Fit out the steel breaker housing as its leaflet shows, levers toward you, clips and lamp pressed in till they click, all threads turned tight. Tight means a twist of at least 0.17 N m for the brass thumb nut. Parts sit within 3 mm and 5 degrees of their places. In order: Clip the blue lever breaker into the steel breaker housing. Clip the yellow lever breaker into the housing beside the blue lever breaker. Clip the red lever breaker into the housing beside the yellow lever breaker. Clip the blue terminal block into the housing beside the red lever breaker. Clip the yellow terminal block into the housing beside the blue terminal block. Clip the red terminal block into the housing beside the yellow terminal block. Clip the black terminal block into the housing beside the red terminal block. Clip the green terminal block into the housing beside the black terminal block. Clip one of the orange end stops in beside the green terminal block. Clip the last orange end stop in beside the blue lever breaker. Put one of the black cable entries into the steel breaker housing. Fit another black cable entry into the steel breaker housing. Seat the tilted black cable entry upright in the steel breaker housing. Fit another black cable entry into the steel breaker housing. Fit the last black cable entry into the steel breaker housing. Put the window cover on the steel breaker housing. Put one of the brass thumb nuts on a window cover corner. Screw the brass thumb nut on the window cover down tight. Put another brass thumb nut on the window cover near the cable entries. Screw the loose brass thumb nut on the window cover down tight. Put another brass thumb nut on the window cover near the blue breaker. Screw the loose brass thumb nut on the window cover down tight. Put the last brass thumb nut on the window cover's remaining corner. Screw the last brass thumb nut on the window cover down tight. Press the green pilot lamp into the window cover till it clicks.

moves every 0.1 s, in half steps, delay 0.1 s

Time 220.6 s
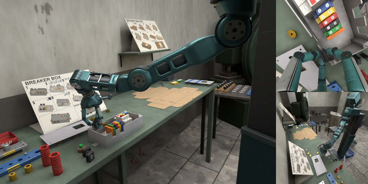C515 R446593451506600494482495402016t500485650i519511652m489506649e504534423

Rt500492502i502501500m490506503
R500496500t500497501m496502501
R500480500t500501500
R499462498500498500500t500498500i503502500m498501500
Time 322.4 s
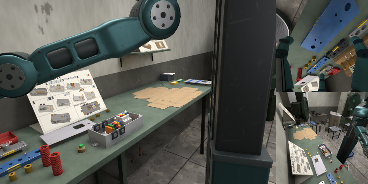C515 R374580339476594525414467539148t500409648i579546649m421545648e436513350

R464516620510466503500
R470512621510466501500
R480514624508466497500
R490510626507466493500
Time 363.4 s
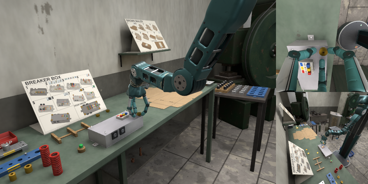C515 R497587468500600500536500407037t500473653i523513652m477513652e544533400

hold
R498500500
R505500495
R518500483
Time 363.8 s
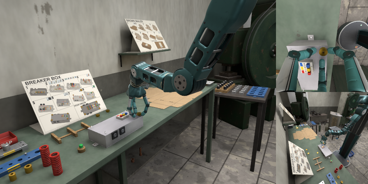C515 R497588468500600500536500407037t500473653i523513652m477513652e544533399

R539500474
R559500477
R563504473t500506498
R534504455t500511497
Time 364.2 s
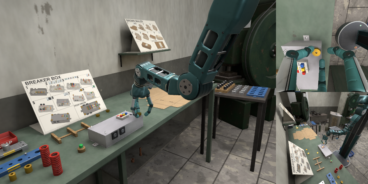C515 R505587465500600501536501407041t500466654i523513652m477513652e551538393

R497498462t500507498
R471500494t500501500
R451502523
R435502527t500498501
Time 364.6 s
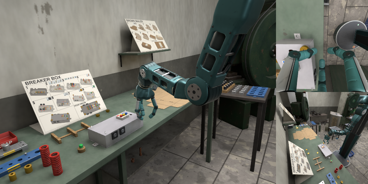C515 R504587460500600501536501407034t500477651i523513652m477513652e550537393

R441500529
R472500542t500485505
R509502537t500488504
R527500506t500497501
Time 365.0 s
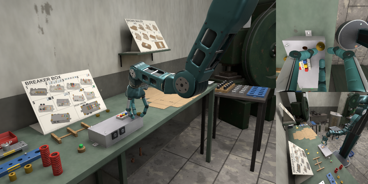C515 R496588466500600500536500407037t500473653i523513652m477513652e544533399

R542500480t500502500
R559498475
R561500471t500506498
R532504455t500511497
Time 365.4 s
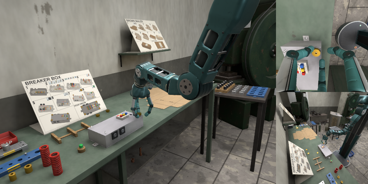C515 R505587464500600501536501407041t500466655i523513652m477513652e551538393

R497500464t500508497
R471500496t500501499
R453500523t500499500
R437502525t500498501
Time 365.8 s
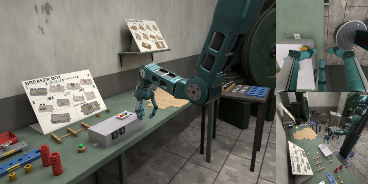C515 R504588460500600501536501407034t500478651i523513652m477513652e550537393

R439500529t500492504
R470500543t500485506
R507502537t500487504
R527500506t500497501
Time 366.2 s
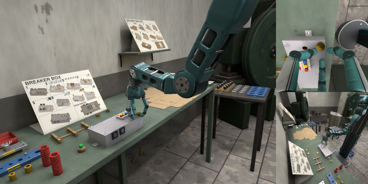C515 R496588466500600500536500407037t500473653i523513652m477513652e544533399

R544500482t500502499
R561498475
R559500471t500506498
R530502455t500511497
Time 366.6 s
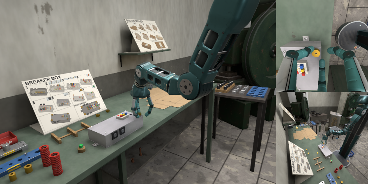C515 R506588464500600501536501407041t500467654i523513652m477513652e551538393

R495500464
R471502496t500501500
R453502523
R437502527t500498501
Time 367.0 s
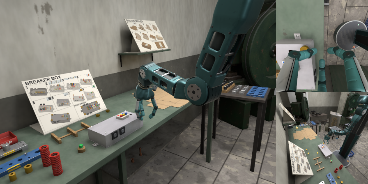C515 R504588460500600500536500407033t500478651i523513652m477513652e550537392

R439500529t500491503
R470500543t500484506
R507502537t500486505
R527500508t500497501
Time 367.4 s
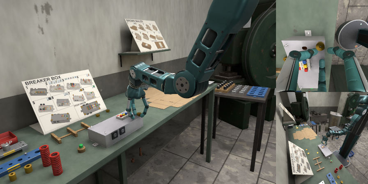C515 R496588466500600500536500407037t500473653i523513652m477513652e544533399

R544498482t500502499
R561500475
R559502471t500507498
R530502455t500511497
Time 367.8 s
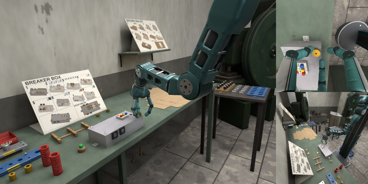C515 R505588464500600501536501407041t500467654i523513652m477513652e551538393

R495498464t500506498
R471500496t500501500
R453502523t500499501
R437502525
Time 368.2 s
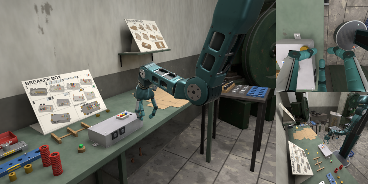C515 R504588460500600501536500407033t500478651i523513652m477513652e550537393

R439500527t500491503
R468502541t500484506
R503504548t500486505
R521504533t500496501
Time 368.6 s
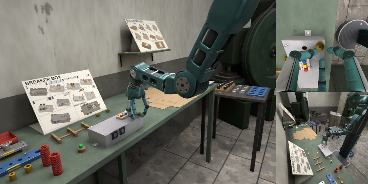C515 R496588466500600500536500407036t500473653i523513652m477513652e544533399

R522500513t500501500
hold
hold
R498502500
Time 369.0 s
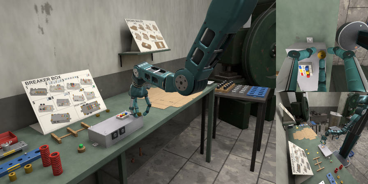C515 R499588469500600500536500407037t500473653i523513652m477513652e545533400

Rt500506499i496498500m504497500
Rt500511499i491495500m509495500
Rt500513500i490494500m510494500
Rt500505500i495497500m505497500
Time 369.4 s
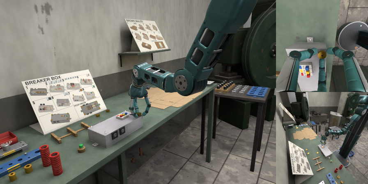C515 R499588469500600500536500407024t500480652i518510653m482510653e545533400

Rt500509495i489493493m512493493
Rt500520487i475486482m525485481
Rt500529480i467481471m534480470
Ri468481473m533481472
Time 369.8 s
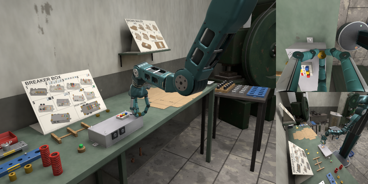C515 R499589469500600500536500407018t500483652i515508651m485509652e545533400

Rt500527483
hold
hold
R500498498500514500500
R500498498500530500500
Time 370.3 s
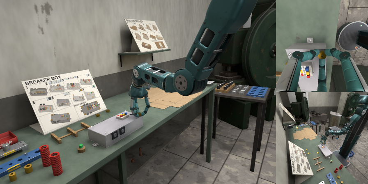C515 R499589469500600500535500406017t500483651i514508651m485509651e545533400

R500498498500548500500
R500498498500562500500
R498498498500570500500
R498496498500570498500t500526483i470482475
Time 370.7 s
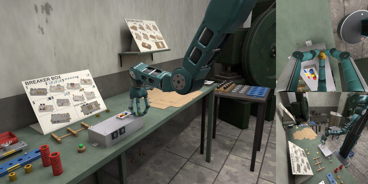C515 R499589469499600500499500400017t500484651i514508651m485509651e541531401

R498496500500570498500
R498496500502570500500
R498496500502572500500
R498496500500570500500
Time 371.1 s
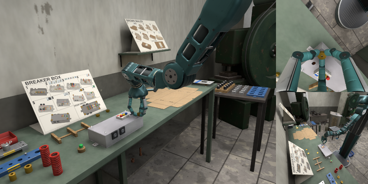C515 R499589469500600500452500412016t500484651i514508650m484509651e534526405

R498496500500558498500
R498496502500542498500
R498496502500524500500
hold
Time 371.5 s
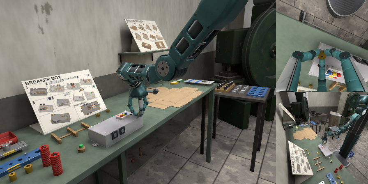C515 R499589469500600500424500435017t500484651i514508650m484509651e530521410

hold
R498496502500512500500
R498496502500522500500
R498496502500532500500
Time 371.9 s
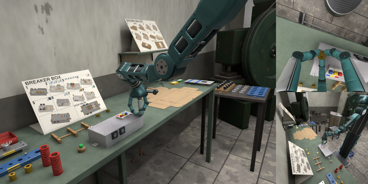C515 R499589469500600500421500439017t500484651i514508650m484509651e529520411

R498496502500540500500
R499496504500536500500i470483476m533479472
R501496504500528500500
R501496504500516500500
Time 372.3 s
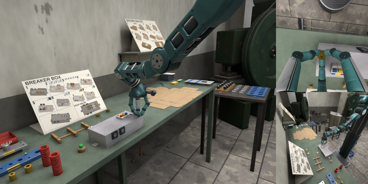C515 R499589469500600500409500459017t500484651i514508650m485509651e526514415

Rm533479472
Rm533479472
Rm533479472
Rt500520488i476487483m526483480
Rt500507497i491495496m510494495
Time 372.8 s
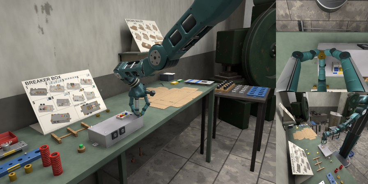C515 R499589469500600500407500463018t500483651i514508651m484509651e525513415

Rt500499500i501500500m500500501
Rt500499500m499501500
Rt500499500i501501500m499501500
Rt500498499i501500499m498501499
R500500500t500498500
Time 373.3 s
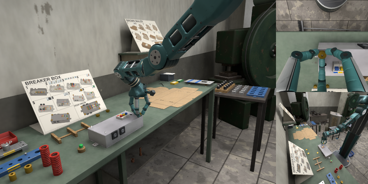C515 R499588469500600500407500464023t500481651i518510652m482510652e525513416

hold
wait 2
R500500500500498500500
R500500500500480500500
R500500500500458500500i499500499
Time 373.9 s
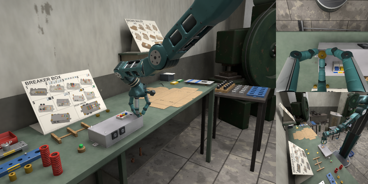C515 R499588469500600500409500459025t500479651i518510651m481511651e526515415

R500500498500432500500
R500500500500412500500
R502500498500402500500
R502500500500404500500
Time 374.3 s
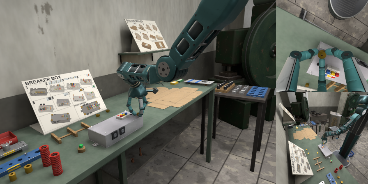C515 R499588469500600500446500416025t500479651i517510650m481511651e534526406

R502500500500420500500i500500501
R500500502502444500500t500500501i502501502m500500501
R500502502502470502500t500506501i504502502m505497501
R500502500t500502501i501501501m502499501
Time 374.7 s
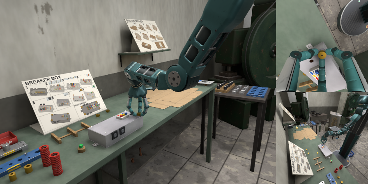C515 R499588469500600501487501401025t500480652i519511652m482511652e540531401

R500500498500498500500t500507497i489494496m510494495
Rt500517490i474485486m523487485
Rt500527482i465480473m533481473
Rt500525484i470482477m531482476
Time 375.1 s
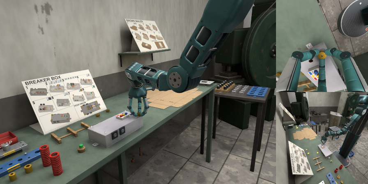C515 R499589469500600501488501401017t500483651i514508651m485509651e540531401

Rt500520489i476486484m526485482
Rt500522487i473485480m529483478
Rt500524485i470483477m532481475
Rt500526484i469482475m533480473
R500498498500502500500m533480473
R500498498500508500500m533480473
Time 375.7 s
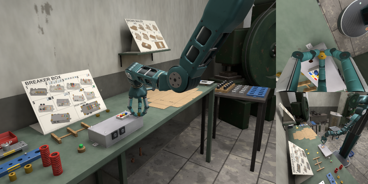C515 R499589469500600501487501401017t500484650i514508650m485509651e540531401

R498498498500518500500m533480473
R498498498500530500500
R498498498500536500500
R498498500500534500500
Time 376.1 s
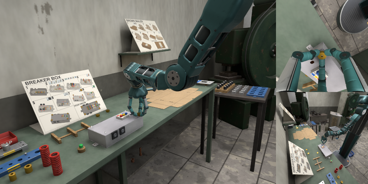C515 R499589469500600500470500405017t500484650i514508650m484509651e538529403

R498498500500528500500m533479472
Rt500525484m533479472
Rm533479472
R498498500500504500500m533479472
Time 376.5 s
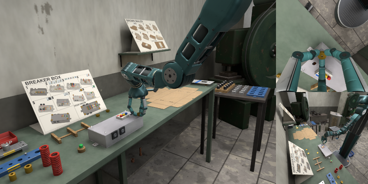C515 R499589469500600500459500409017t500484650i514508650m484509651e536528404

Rm533479473
Rm533479473
Rm533479473
R498498500500510500500m533479473
R498498500500520500500m533479473
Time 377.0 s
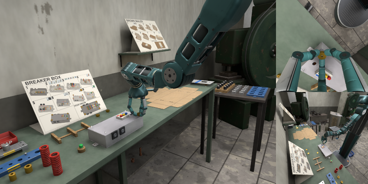C515 R499589469500600500458500409017t500484650i514508650m484509651e536527404

R498498500502534500500m533479473
R498498500502540500500t499524485m533479473
R498496500500536500500t499524485i469483475m533478473
R496496501500528500500t499524485i469483475m533478473
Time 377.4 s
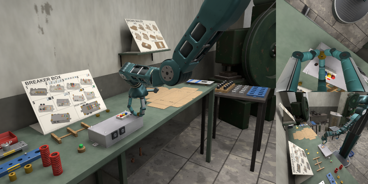C515 R499589469500600500440500420017t500484650i514508650m484509651e533524407

R498498502500518500500t499525485i469483475m532478473
Rt499525485i469483475m532478473
R498498502t499525485i469483475m532478473
Rt499525484i469483475m532478472
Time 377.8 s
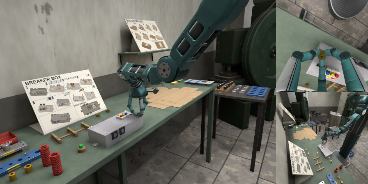C515 R499589469500600500433500426017t500484651i514508650m484509651e532523408

R498498502500506500500t499525484i469483475m533478472
R498498502500512500500t499525484i469483475m532478472
R498498502502520500500t499525484i469483475m532478472
R498498502502532500500t499526484i469483475m532478472
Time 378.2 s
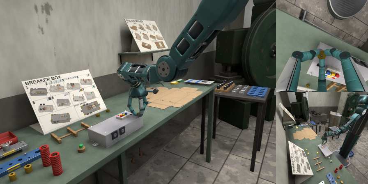C515 R499589469500600500429500430017t500483651i514508650m485508650e531522409

R501498504500540500500t499526484i469483476m531478473
R505498503500538500500t499528484i470484477m529479475
R505498503500530500500t499528484m528479475
R504498501500518500500t499528483m528479475
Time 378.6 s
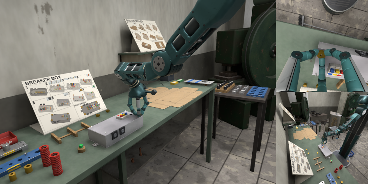C515 R498589469500600500415501448016t500481651i513508650m487508650e527517412

Rt499528483m528479475
Rt499528483m528479475
Rt499529483i471483477m528479475
Rt499522488i477486484m522484483
Rt500508497i492495496m508494496
Rt500499500i500500501m499500500
R507498503t500499500i501501500
Rt500499499i501501499m499501499
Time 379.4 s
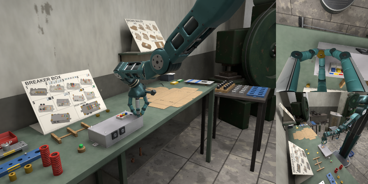C515 R498588469500600500413501450020t500479652i515508651m485509651e527517413

Rt500498500i501501499m500500499
Ri501501499m500500499
Rt500499500
R502496500
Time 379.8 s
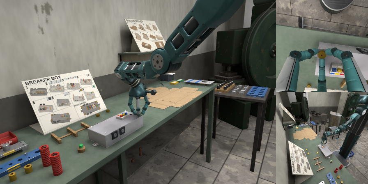C515 R499588469500600500413500451025t500478652i517510650m483510651e527517413

R500480500
R498462498500498500500
R485448492500490500500i501500500m499500499
R467444482498478500500t500498501i502501502m497502501
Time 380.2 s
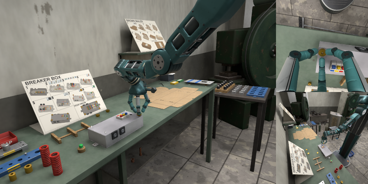C515 R499583469500600500413500450025t500478651i517510650m483510650e528518412

R443458470498462500500i503502502m496502502
R423474458498450498500t500498501i503502502m496502502
R414486452498444498500
R412488452498442498500t500499500i502501500
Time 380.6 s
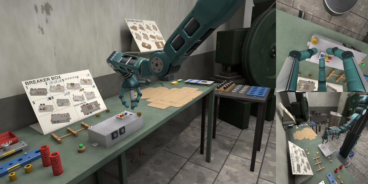C515 R486575462501600499431500427031t500476652i520512652m480512652e522518406

R412486450498440500500
R412478450498440500500i501501500
R414472450500442500500
R414468450500442502500
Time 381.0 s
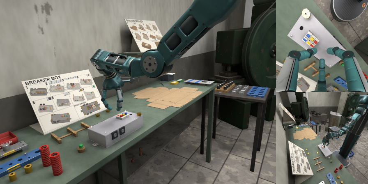C515 R467571452502600499468499405033t500475652i522512652m479512652e515516400

R416470447498442502500
R418472449498442502500
R424474450501444504500
R433478455501450504500
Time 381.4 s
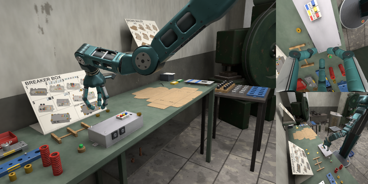C515 R450565441502600499511499401033t500475652i522512652m479512652e509512395

R444480462501458504500
R455484468500466502500
R466488477500474502500
R476492485500482502500
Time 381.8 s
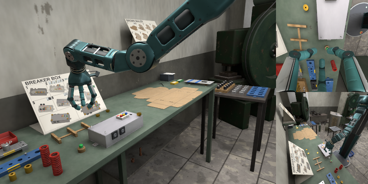C515 R439561433501600501539500408033t500475652i522513652m479512652e506510392

R489496493
R498498498
hold
hold
